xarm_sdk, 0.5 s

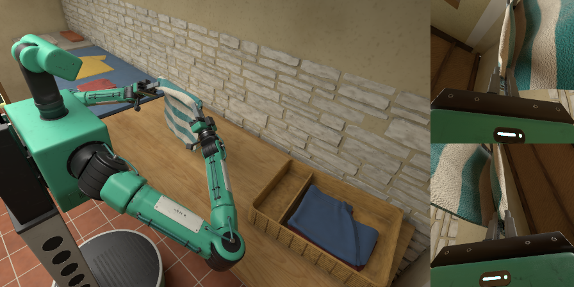R 521 -132 388, 29 83 47, -85 0 52, 9. L 518 125 389, 29 -83 48, 85 -1 -52, 9. Base. Camera -72 -829 915, 56 55 -62, 72 -70 4
right.set_servo_cartesian([520.9, -132.3, 387.9, 47.8, 45.1, 128.2])
right.set_gripper_position(69)
left.set_servo_cartesian([518.3, 125.1, 389.3, -47.5, 45.1, -128.1])
left.set_gripper_position(67)
base.move(0.0, 0.0, 0.0)

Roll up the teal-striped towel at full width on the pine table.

right.set_servo_cartesian([519.5, -132.5, 389.3, 20.3, 54.0, 106.8])
right.set_gripper_position(41)
left.set_servo_cartesian([516.2, 126.2, 391.6, -19.7, 54.3, -106.7])
left.set_gripper_position(1)
base.move(0.0, -0.2, 0.0)
